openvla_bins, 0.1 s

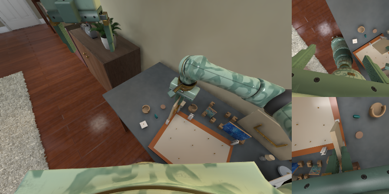R 161 22 521, 1 58 81, -79 -49 36, 7. L -165 -153 319, 0 59 81, 100 -3 2, 110. Base. Head -2 54. Camera 637, 0 -59 -81

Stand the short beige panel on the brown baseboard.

128 129 130 128 128 128 0 128 128 128 128 128 128 255 128 128 128 128 128
